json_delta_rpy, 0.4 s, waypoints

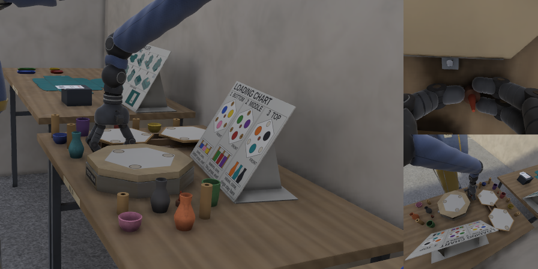R 523 -93 10, -2 0 -100, -95 31 2, 11, tips 0 -19 158, 15 11 160, -15 18 160. Base. Camera -355 -1415 507, 67 69 -25, 73 -68 7

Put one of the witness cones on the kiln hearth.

{"arm": {"position": {"x": -4.6, "y": -24.0, "z": 82.2}, "rotation": {"roll": 0.2, "pitch": -0.1, "yaw": -0.5}, "grip": 0.00, "thumb": {"thumb_x": 0.0, "thumb_y": 6.0, "thumb_z": -3.0}, "index": {"index_x": 0.0, "index_y": -5.2, "index_z": -2.1}, "middle": {"middle_x": 0.0, "middle_y": -8.2, "middle_z": -3.8}}}
